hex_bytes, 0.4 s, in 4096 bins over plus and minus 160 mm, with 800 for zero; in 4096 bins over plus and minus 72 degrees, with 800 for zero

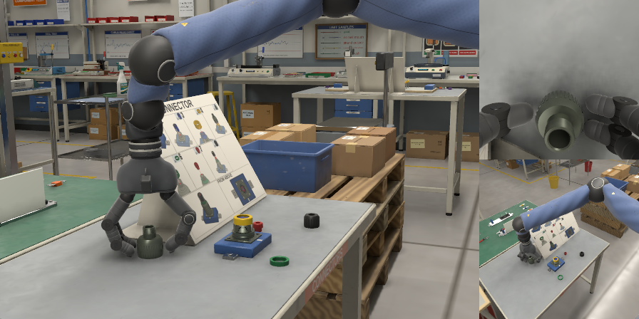R -174 383 1134, 1 100 -1, -100 1 -7, 55, tips 0 -39 164, 15 38 166, -15 38 165. Camera 1246, 0 19 98, 100 2 0

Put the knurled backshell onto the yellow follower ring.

800800800800800800B4B8008417C18007BC7CA8007BD7BF
